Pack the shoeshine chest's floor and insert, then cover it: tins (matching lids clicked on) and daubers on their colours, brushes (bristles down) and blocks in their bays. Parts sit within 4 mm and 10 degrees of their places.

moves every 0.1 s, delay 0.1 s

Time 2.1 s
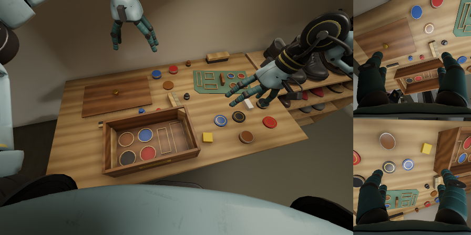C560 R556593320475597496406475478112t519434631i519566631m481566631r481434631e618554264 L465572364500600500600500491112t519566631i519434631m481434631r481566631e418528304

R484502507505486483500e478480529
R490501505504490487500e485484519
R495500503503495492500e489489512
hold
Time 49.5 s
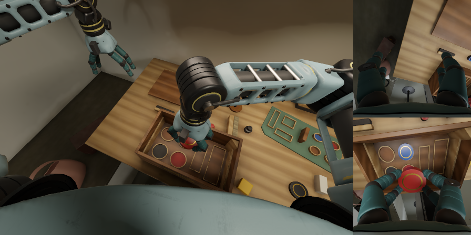C560 R505597285501600499589499454038t519473630i519528631m481528631r481473631e579555297 L442589353500600500600500491112t519566631i519434631m481434631r481566631e395536292

R483521484499493501500i501461481m501461481r501538482
R493520492i501461481m501461481r501538482
R498516496i501462482m501461481r501538482
Ri501462482m501462482r501538482
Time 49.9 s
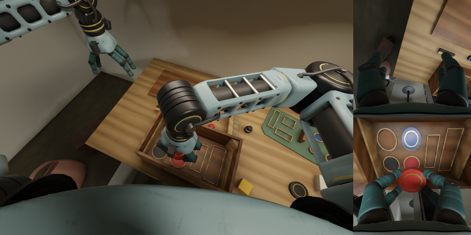C560 R501604281500600498591499459038t519473630i519528631m481528631r481473631e575558298 L442589353500600500600500491112t519566631i519434631m481434631r481566631e395536292

Ri501462482m501462482r501538482
Ri501462482m501462482r501538483
R501500499i501462482m501462482r501538483
Ri501462482m501462482r501538483
Ri501462482m501462482r501538483
Ri501462482m501462482r501538483
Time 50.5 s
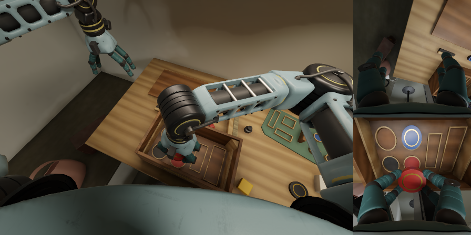C560 R501605281500600498591499459038t519473630i519528631m481528631r481473631e575559298 L442589353500600500600500491112t519566631i519434631m481434631r481566631e395536292

Ri501462482m501462482r501538483
Ri501462482m501462482r502538483
Ri502462482m502462482r502538483
Ri502462482m502462482r502538483
Ri502462482m502462482r502538483
Ri502462482m502462482r502538483
Ri502462482m502462482r502538483
Ri502462482m502462482r502538483
R502500499i502462482m502462482r502538483
Ri502462482m502462482r502538483
Ri502462481m502462481r502538482
R501500499i502462481m502462481r502538482
R501502499t499523493i502462482m502462482r502538483
R501509500i502462482m502462482r502538483
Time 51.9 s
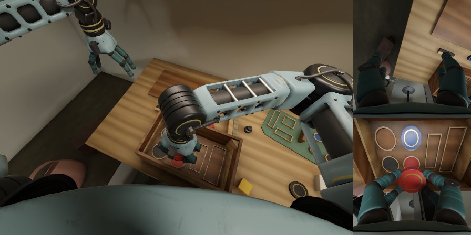C560 R501605281500600498591499459038t520473630i519528631m481528631r481473631e575559298 L442589353500600500600500491112t519566631i519434631m481434631r481566631e395536292

R501518500i502462482m502462482r502538483
R501527499i502462482m502462482r502538482
R501534499i502462482m502462482r502538482
R501537499i502462482m502462482r502538482
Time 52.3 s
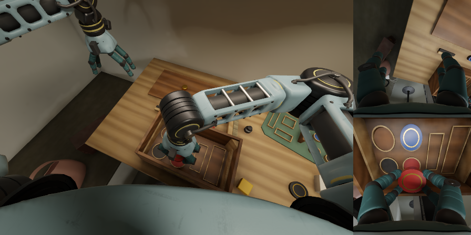C560 R501612281500600498591499459038t520473630i519527631m481528631r481472631e576563297 L442589353500600500600500491112t519566631i519434631m481434631r481566631e395536292

R501538499i502462482m502462482r502538482
R501534498i502462482m502462481r502538482
R501527499i502462482m502462481r502538482
R501519499i502462482m502462482r502538482
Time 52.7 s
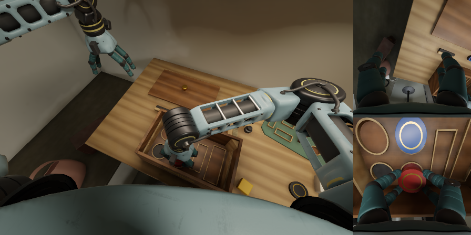C560 R501625281500600498591499459038t520473630i519527631m481527631r481472631e576568296 L442589353500600500600500491112t519566631i519434631m481434631r481566631e395536292

R501513499i502462482m502462482r502538482
R501508499i502462482m502462482r502538482
Ri502462482m502462482r502538482
Ri502462482m502462482r502538482
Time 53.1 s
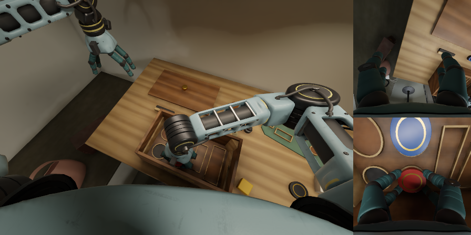C560 R501630281500600498591499459038t520473630i519527631m481527631r481472631e576570295 L442589353500600500600500491112t519566631i519434631m481434631r481566631e395536292

Ri502462482m502462482r502538482
Ri502462482m502462482r502538482
Ri503462482m503462482r503538482
Ri503462482m503462482r503538482
Ri503462482m503462482r503538482
Ri503462482m503462482r503538482
Ri503462482m503462482r503538482
Ri503462482m503462482r503538482
Ri503462482m503462482r503538482
R500500499t499512497i502479493m502479493r502521493
Rt500499500i500499500m500501500r500499500
R500499499t500498500i500502500m500502500r500498500
Rt500496500i500504500m500503500r500496500
R501496499t500494500i500506500m500506500r500494500
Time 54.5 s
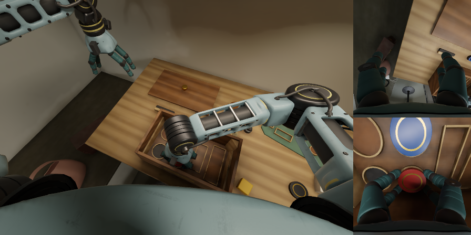C560 R501630281500600498591499459044t520470630i519530631m481530631r481470631e576569296 L442589353500600500600500491112t519566631i519434631m481434631r481566631e395536292

R501490499t499493500i500507500m500506500r500493500
R501479499i500505500r500496500
R501465499t499498500i500502500
R500453499m500501500
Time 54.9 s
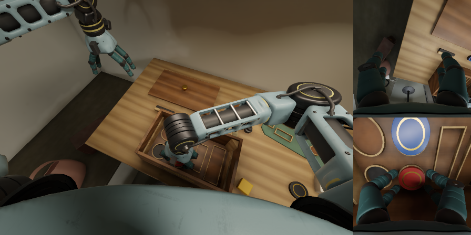C560 R501625281500600498591499459057t519463630i519536631m481536631r481464631e576567296 L442589353500600500600500491112t519566631i519434631m481434631r481566631e395536292

R501448499
R504451500
R509460502
R522469508
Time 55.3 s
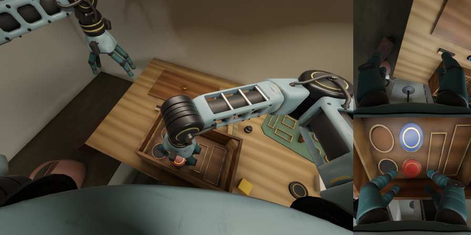C560 R502608281500600499591500459057t519463630i519536631m481536631r481464631e577559298 L442589353500600500600500491112t519566631i519434631m481434631r481566631e395536292

R537476515
R552482521
R560486524
R564489526
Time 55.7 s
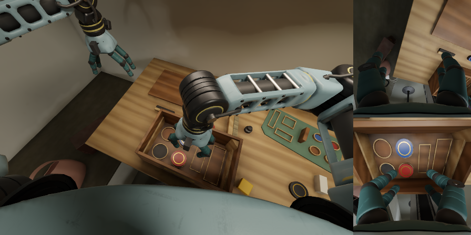C560 R515600287499600498591500459057t519463630i519536631m481536631r481464631e593556291 L442589353500600500600500491112t519566631i519434631m481434631r481566631e395536292

R565491527501500499500
R565492527
R565493527
R566493528
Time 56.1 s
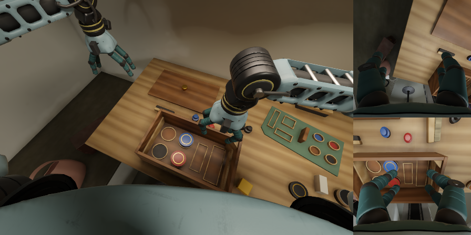C560 R536597296499600499591500459057t519463630i519536631m481536631r481464631e611554275 L442589353500600500600500491112t519566631i519434631m481434631r481566631e395536292

R566493528
R566493527
R565492527501500499500
R565493527
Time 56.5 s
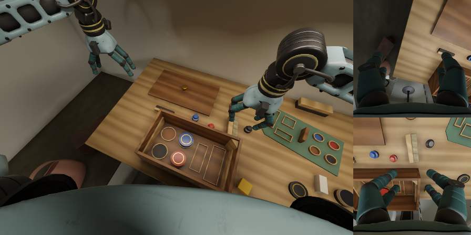C560 R559594306499600499591500459057t519463630i519536631m481536631r481464631e621552260 L442589353500600500600500491112t519566631i519434631m481434631r481566631e395536292

R566493528
R566493527e508492481
R566493527e504494487
R565492527
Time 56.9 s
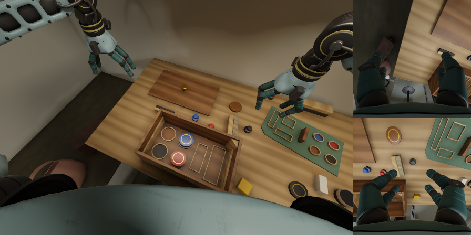C560 R579592314499600499591501459057t519463630i519536631m481536631r481464631e623551254 L442589354500600500600500491112t519566631i519434631m481434631r481566631e395536292

R564493527
R559494525
R551495521
R539496516
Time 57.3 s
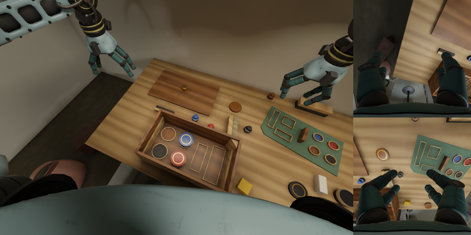C560 R603590325499600499591501459057t519463630i519536631m481536631r481464631e623550253 L442589353500600500600500491112t519566631i519434631m481434631r481566631e395536292

R528497510
R516498506
R508498503501500499500
hold
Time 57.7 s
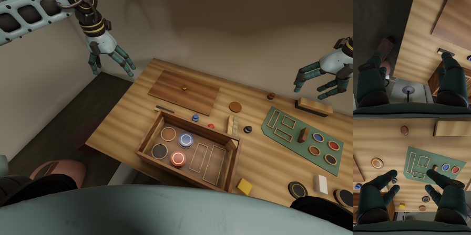C560 R612589328499600499591500459057t519463630i519536631m481536631r481464631e623550254 L442589353500600500600500491112t519566631i519434631m481434631r481566631e395536292

hold
hold
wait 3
R498500499
hold
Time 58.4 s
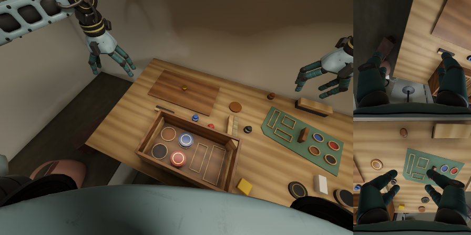C560 R613589329500600500591500459057t519463630i519536631m481536631r481464631e623550254 L442589353500600500600500491112t519566631i519434631m481434631r481566631e395536292

hold
R499499499
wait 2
B499497497
B497490490
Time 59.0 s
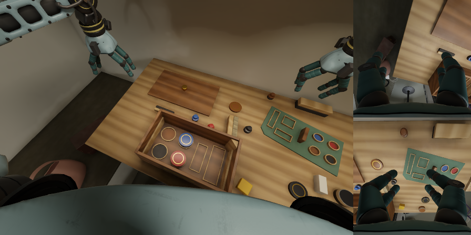C560 R612589329500600500591500459057t519463630i519536631m481536631r481464631e623550254 L442589353500600500600500491112t519566631i519434631m481434631r481566631e395536292

B493479479
B489468468
B485458458
B481450449
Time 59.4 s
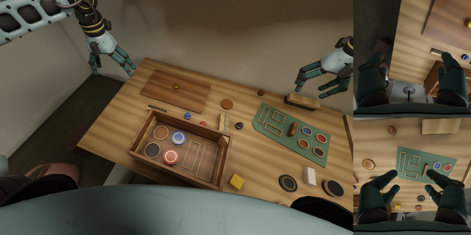C560 R613589328500600500591500459057t519463630i519536631m481536631r481464631e628550250 L442589353501600500600499491112t519566631i519434631m481434631r481566631e400536292

B478443443
B477439438
B476437436
B476437435
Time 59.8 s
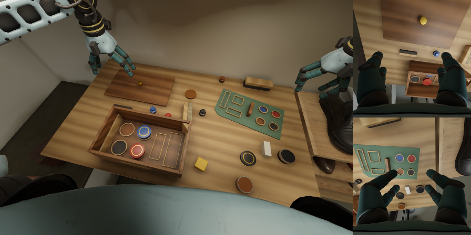C560 R612589328500600500591500459057t519463630i519536631m481536631r481464631e627550250 L442589353500600500600500491112t519566631i519434631m481434631r481566631e400536293

B476439438
B478443441
B480448447
B484456455
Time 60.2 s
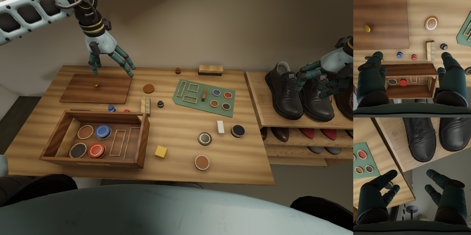C560 R612589329499600500591500459057t519463630i519536631m481536631r481464631e625550251 L441589353500600500600500491112t519566631i519434631m481434631r481566631e397536293

B488465465
B492475475
B495486486
hold
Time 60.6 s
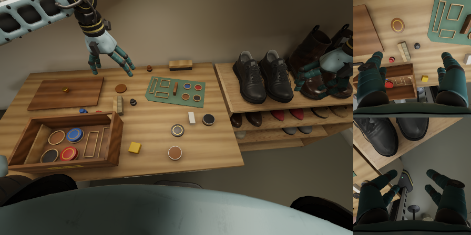C560 R611589329499600500591500459057t519463630i519536631m481536631r481464631e622550255 L441589354500600500600500491112t519566631i519434631m481434631r481566631e394537293

hold
hold
hold
hold
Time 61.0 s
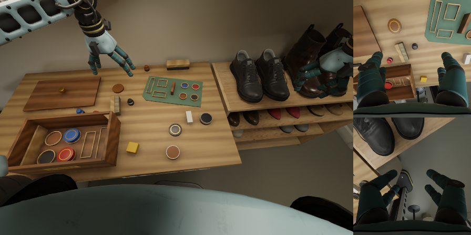C560 R612589329500600500591500459057t519463630i519536631m481536631r481464631e623550255 L442589354500600500600500491112t519566631i519434631m481434631r481566631e395537292

hold
hold
hold
L503502496t500494500i500506500m500506500r500494500
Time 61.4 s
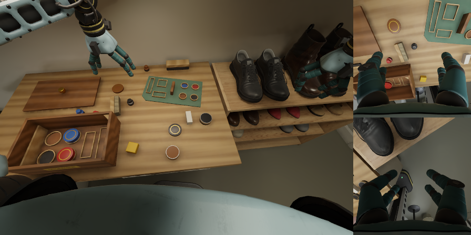C560 R612589329500600500591500459057t519463630i519536631m481536631r481464631e623550255 L442589353500600500600500491112t519566631i519434631m481434631r481566631e394536292

L509505492500499500500t500488500i500512500m500512500r500488500
L520511484500497500500t500488500i500512500m500512500r500488500
L529517478500496500500t500489500i500511500m500511500r500489500
L538522472500494500500t500489500i500511500m500511500r500489500
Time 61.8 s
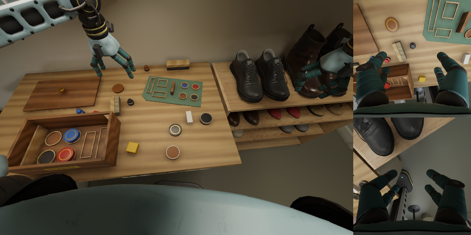C560 R612589329500600500591500459057t519463630i519536631m481536631r481464631e623550255 L445591351500600500600500493096t519555631i519444631m481444631r481556631e395537293

L543525468500492500500t500489500i500511500m500511500r500489500
L546527465500491499500t500489500i500511500m500511500r500489500
L547527465500490499500t500495500i500511500m500511500r500489500
L547527465500490499500t500496500i500504500m500504500r500496500e521503516
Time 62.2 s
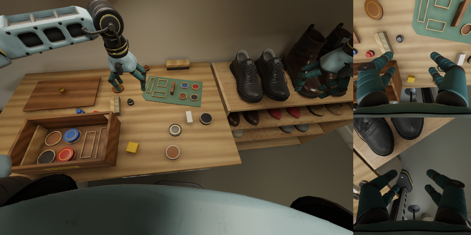C560 R612589329500600500591500459057t519463630i519536631m481536631r481464631e623550255 L461600340499600501600501503067t519541631i519457631m481457631r481543631e399539296

L547527465499489499500t500496500i500504500m500504500r500496500
L547528465499489499500i500504499m500504499r500496499
L547528465499489499500t500490499i500516498m500516498r500484498
L546529466500490499500t500496499i500506499m500506499r500494499
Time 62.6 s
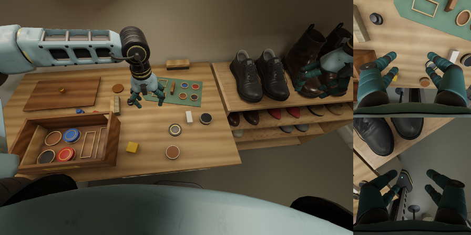C560 R612589329500600500591500459057t519463630i519536631m481536631r481464631e623550255 L475609329500600500599500514059t519537631i519462631m481462631r481538631e405540301

L544530467500491499500t500502500i500498500m500498500r500502500
L538529471500493499500
L532528476500494499500
L522526483t500501500
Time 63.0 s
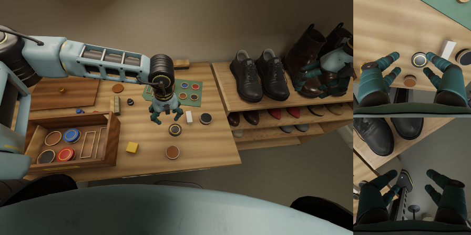C560 R612589329500600500591500459057t519463630i519536631m481536631r481464631e623550255 L491619318500600500597500525053t519536631i519466631m481466631r481534631e418544307

L514524489500497499500
L506520494
L502515496
L499509499
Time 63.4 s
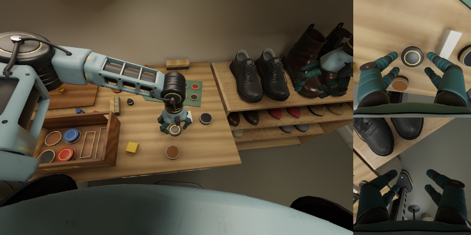C560 R612589329500600500591500459057t519463630i519536631m481536631r481464631e622550255 L498629313500600500596500529056t519536631i519464631m481464631r481536631e425549310

L499504499
hold
hold
hold
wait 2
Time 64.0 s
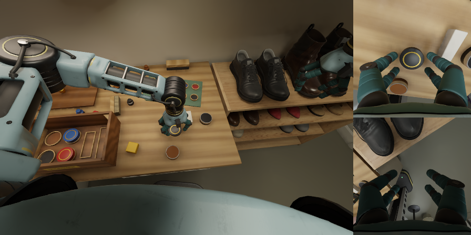C560 R612589329500600500591500459057t519463630i519536631m481536631r481464631e623550255 L498630313500600500596500529056t519536631i519464631m481464631r481536631e425550310

L498499500
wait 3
L498502499
L498504498501500501500
L498507498e504500501
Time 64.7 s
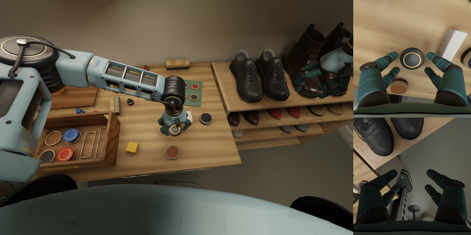C560 R612589329500600500591500459057t519463630i519536631m481536631r481464631e623550255 L497630313500600500596500529056t519536631i519464631m481464631r481536631e425550310

L499508498
L499508499500500500500
L499507499
hold
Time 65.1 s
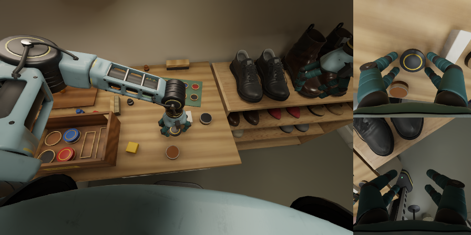C560 R612589329500600500591500459057t519463630i519536631m481536631r481464631e622550255 L497634313499600500596500529056t519536631i519464631m481464631r481536631e426551310

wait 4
L499501499
L499502499
hold
hold
hold
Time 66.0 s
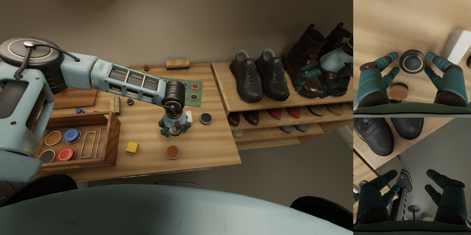C560 R612589329500600500591500459057t519463630i519536631m481536631r481464631e623550255 L497634313500600500596500529056t519536631i519464631m481464631r481536631e426551310

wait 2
L499500499t500495500i500505500m500505500r500495500
L499498499
Li500505500
Lt500495500i500505500m500505500r500495500
Lt500495500i500505500m500505500r500495500
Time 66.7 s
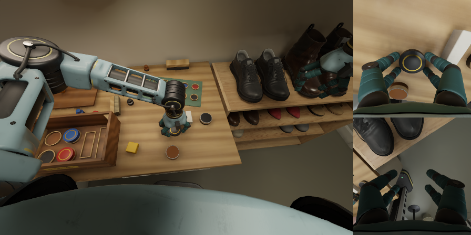C560 R612589329500600500591500459057t519463630i519536631m481536631r481464631e622550255 L497634313500600500596500529047t519532631i519468631m481468631r481532631e426551310

Lt500495500i500505500
Lt500498500
Lt500493499i500512498m500512498r500489498
Lt500488497i500519495m500519495r500481495
Lt500487496i500520494m500520494r500480494
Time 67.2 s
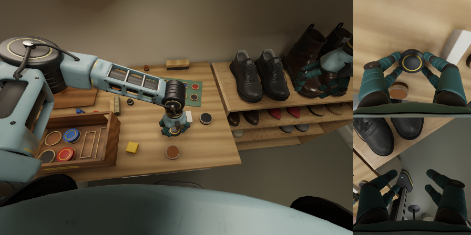C560 R612589329500600500591500459057t519463630i519536631m481536631r481464631e623550255 L497633313500600500596500529039t519527631i519472631m481472631r481527631e426551310

Lt500490497i500516496m500516496r500484496
L499502500t500491498i500515496m500515496r500485496
L499499500t499490498i500517496m500516496r500484496
L499495500t499489498i500518495m500517495r500483495
